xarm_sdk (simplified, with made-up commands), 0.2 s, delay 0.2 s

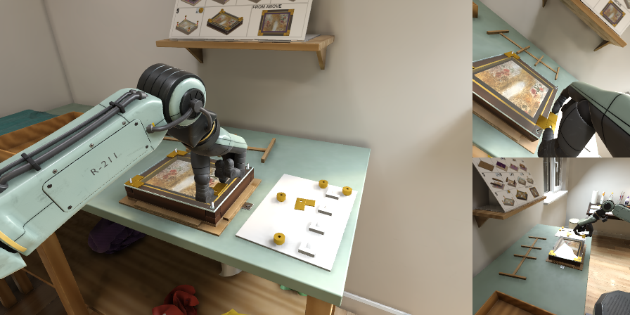R 503 134 83, 1 -1 -100, 90 44 0, 22, tips 23 28 129, 23 84 130, 9 53 77, -14 50 68. Base. Camera 242 -281 411, 53 71 -46, 79 -61 -3
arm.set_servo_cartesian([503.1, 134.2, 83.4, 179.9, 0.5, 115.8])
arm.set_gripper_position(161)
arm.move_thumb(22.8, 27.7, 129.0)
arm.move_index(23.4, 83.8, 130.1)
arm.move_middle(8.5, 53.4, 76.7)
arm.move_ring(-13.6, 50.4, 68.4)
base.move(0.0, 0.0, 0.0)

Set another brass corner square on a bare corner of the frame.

arm.set_servo_cartesian([495.7, 142.4, 67.6, 180.0, -0.2, 115.3])
arm.set_gripper_position(49)
arm.move_thumb(23.3, 35.6, 126.3)
arm.move_index(24.6, 74.8, 126.9)
arm.move_middle(8.6, 53.6, 76.5)
arm.move_ring(-13.6, 52.2, 67.7)
base.move(-0.1, 0.0, 0.0)
